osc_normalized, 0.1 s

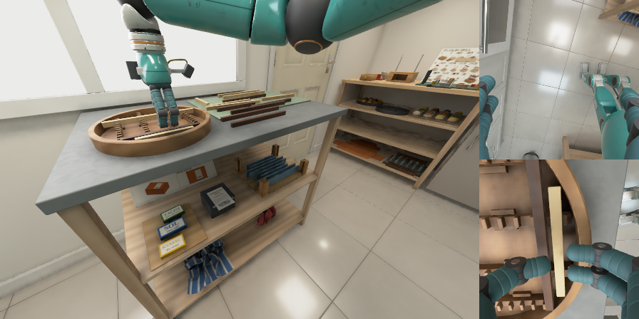R 561 -208 56, 1 3 -100, -98 19 0, 15, tips 0 -17 130, 12 15 131, -12 15 131. L 321 403 312, 0 -1 -100, 0 -100 1, 126, tips 0 75 145, 12 -74 147, -12 -74 147. Base. Head -46 33. Camera 170 -64 195, 59 -61 -54, -72 -70 0

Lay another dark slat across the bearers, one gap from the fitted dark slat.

[-0.015, -0.124, 0.067, -0.005, 0.003, 0.000, 0.73, 0.000, 0.000, 0.000, 0.000, 0.000, 0.000, 0.000, 0.000, 0.000, 0.000, 0.000, 0.000, 0.000, 0.000, 0.000, -1.00, 0.000, 0.000, 0.000, 0.000, 0.000, 0.000, 0.000, 0.000, 0.000, 0.000, 0.000, 0.000, 0.000, 0.000]
